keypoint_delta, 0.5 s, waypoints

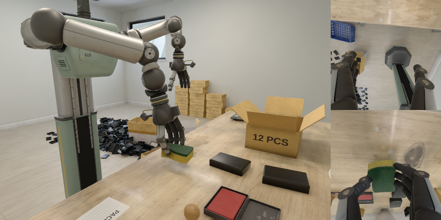R 20 272 654, 25 96 -9, 45 -4 89, 46, tips 0 -37 145, 23 26 147, 0 26 147, -23 26 147. L 68 122 1119, 0 100 0, -59 0 -81, 126, tips 0 76 145, 23 -74 147, 0 -74 147, -23 -74 147. Camera 340, 0 22 98, 100 1 0

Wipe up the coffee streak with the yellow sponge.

R468526433496500509496501474t500505499i500497499m500496500r500498500 L499500499501500501501500500
